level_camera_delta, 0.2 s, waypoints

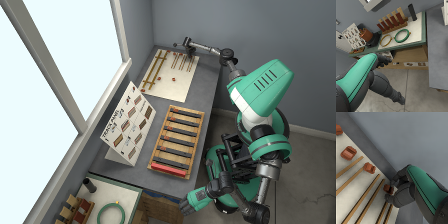R 185 1219 1520, 20 98 -6, 19 3 98, 17, tips 15 25 124, 15 69 125, 6 44 74, -10 40 66, -21 39 60. L 110 1020 278, -1 100 1, 95 1 30, 96, tips 15 12 123, 21 -106 124, 4 -106 125, -13 -107 122, -28 -104 102. Base. Camera 2046, 0 80 60, 100 0 0

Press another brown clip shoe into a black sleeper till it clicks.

R500500500500500500495t500504500i500497500m500500500r500500500l500500500 L500500500 B500500500
